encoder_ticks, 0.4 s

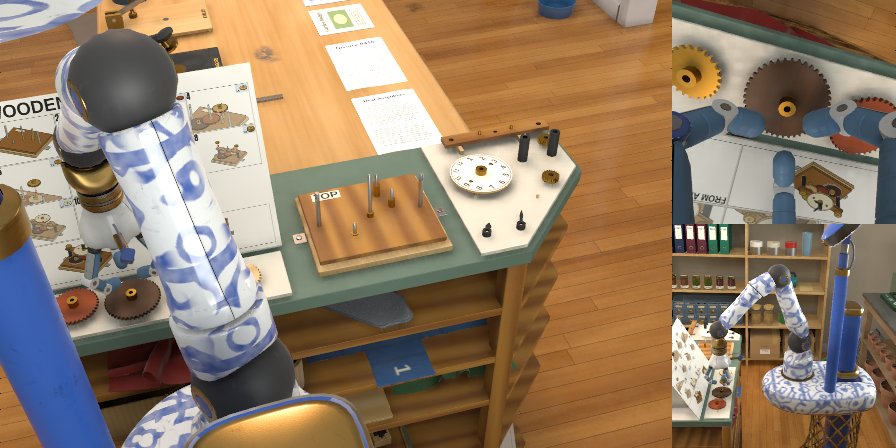R joints -26 15 -8 120 2 45 -54, 416 119 972, 0 -1 -100, 32 95 -1, 32, tips 0 -24 132, 20 12 132, -21 12 132. Torso joints 549. Base. Camera -490 33 1788, 73 -20 -65, -30 -95 -5
1752,2217,1956,3416,2073,2562,1428,32,0,-24,132,20,12,132,-21,12,132,549,0,0,2048

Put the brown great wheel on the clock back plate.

1752,2243,1961,3432,2078,2520,1429,22,0,-18,133,17,10,133,-17,10,133,549,0,0,2048
